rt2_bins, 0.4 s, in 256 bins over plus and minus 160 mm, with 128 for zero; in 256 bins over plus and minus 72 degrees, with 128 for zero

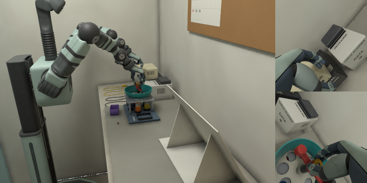R 501 -25 187, 0 0 -100, 98 20 0, 16, tips 24 27 103, 20 54 105, 6 57 106, -8 36 47. L 540 260 196, 1 0 -100, -100 1 -1, 45, tips 12 -10 105, 20 -68 105, 6 -68 105, -9 -34 55. Base. Camera 288 -1310 620, 15 93 -35, 98 -18 -5

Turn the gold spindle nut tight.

0 128 128 128 128 128 130 146 122 117 128 128 137 128 127 132 127 128 128 131 128 128 128 128 128 128 112 128 128 128 128 128 128 128 128 128 128 128 128 128 128 128
